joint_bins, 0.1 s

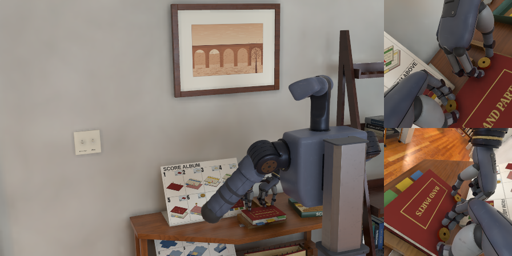R joints 59 27 -78 85 89 -57 -46, 497 -9 70, 0 0 -100, -6 100 0, 31, tips 15 24 124, 24 70 126, 6 69 125, -10 40 66, -21 39 59. L joints 27 32 -48 113 21 -75 36, 493 100 69, 0 1 -100, -95 32 0, 16, tips 17 -30 124, 23 -62 126, 5 -61 125, -10 -40 59, -21 -40 54. Torso joints 730. Base. Camera -1315 902 886, 94 -27 -20, -28 -96 -3

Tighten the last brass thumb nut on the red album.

128 128 128 128 128 128 128 81 128 128 128 128 128 128 128 128 128 128 128 128 128 128 128 128 128 128 128 128 128 128 5 128 128 128 128 128 128 128 128 128 128 128 128 128 128 128 128 128 128 128
